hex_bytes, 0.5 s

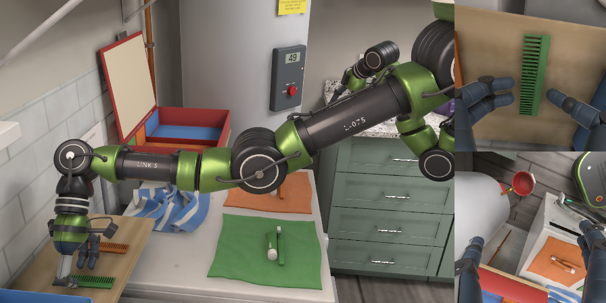R 388 435 1247, -16 98 13, 31 18 -93, 126, tips 0 -75 146, 12 74 147, -12 74 147. L -287 566 614, 0 100 0, -8 0 -100, 38, tips 0 28 130, 12 -27 131, -12 -27 131. Base. Camera 628, 0 42 91, 100 -1 0

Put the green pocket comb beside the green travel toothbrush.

8008008008008008000008008008008008008008008008007F7800863800800800B20800800800800800800800800800800800800
